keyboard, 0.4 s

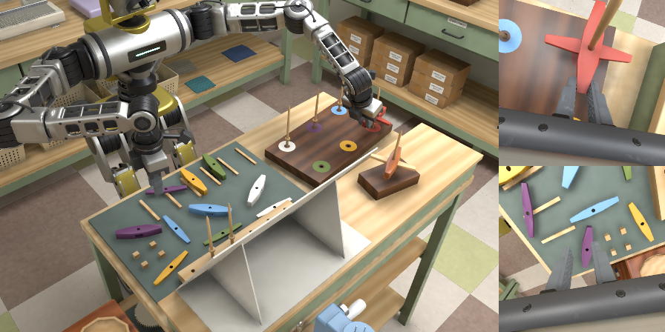R -224 807 832, 0 100 0, 48 0 -88, 27. L 357 883 1189, 30 90 32, 72 1 -69, 16. Base. Camera 964, 0 67 74, 100 0 0

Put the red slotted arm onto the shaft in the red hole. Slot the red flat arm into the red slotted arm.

L> f1 z13
